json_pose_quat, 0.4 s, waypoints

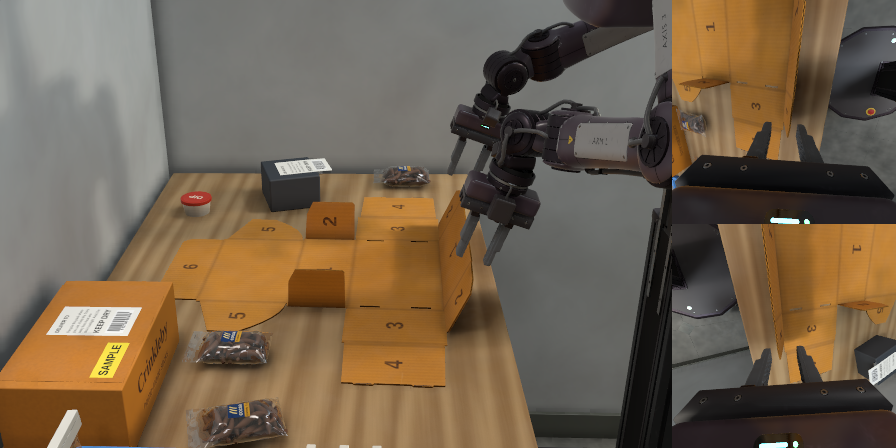R 250 -261 914, 33 -1 -95, 94 -3 33, 35. L 260 79 912, 32 -1 -95, -95 3 -32, 35. Base. Camera 408 1242 1501, 5 -90 -42, -100 -5 -2
{"right": {"position": [0.250, -0.261, 0.914], "rotation": [0.119, 0.709, 0.686, 0.115], "gripper": 0.035}, "left": {"position": [0.260, 0.079, 0.912], "rotation": [0.114, -0.688, 0.707, -0.119], "gripper": 0.035}, "base": [0.000, 0.000, 0.000]}

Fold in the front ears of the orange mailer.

{"right": {"position": [0.266, -0.260, 0.857], "rotation": [0.137, 0.704, 0.684, 0.135]}, "left": {"position": [0.273, 0.080, 0.856], "rotation": [0.134, -0.684, 0.704, -0.137]}}
